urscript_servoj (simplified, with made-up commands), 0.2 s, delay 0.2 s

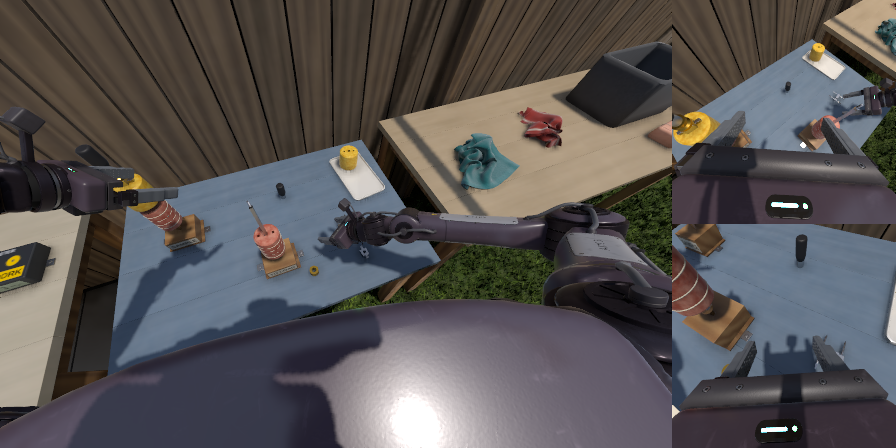R joints 45 52 -87 107 -12 -24 -115, 475 -62 101, 50 50 -71, 70 -72 -2, 81. L joints -27 79 45 126 -64 6 -93, 480 297 402, 59 -42 -69, -58 -81 0, 110. Torso joints 766. Base. Camera 121 -12 741, 50 -10 -86, -19 -98 0
right: servoj([0.7794, 0.9107, -1.5170, 1.8727, -0.2146, -0.4196, -1.9995])
right: rq_move(67)
left: servoj([-0.4678, 1.3806, 0.7846, 2.1919, -1.1136, 0.1116, -1.6304])
left: rq_move(0)
set_torso([0.766])
set_base([0.000, 0.000, 0.0000])

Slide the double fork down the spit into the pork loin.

right: servoj([0.6808, 0.9358, -1.4906, 1.8781, -0.0591, -0.6738, -1.8543])
right: rq_move(81)
